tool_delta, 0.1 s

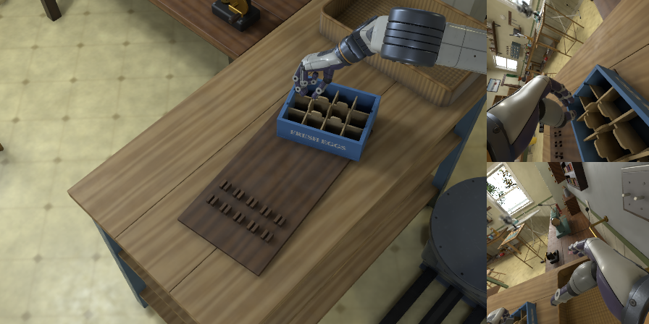R 463 901 1296, -83 46 -31, -33 4 94, 96, tips 15 -12 123, 21 106 124, 4 106 125, -13 107 122, -28 104 102. L 116 1148 971, -23 91 -35, 90 6 -43, 14, tips 15 -33 125, 23 -62 126, 7 -62 125, -10 -43 57, -22 -39 54. Base. Camera 1281, -4 83 55, 100 5 0

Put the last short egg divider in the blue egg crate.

R500499500500500500500 L450497490500500500517t500510500i500491500m500492500r500502506l501501503 B500500500
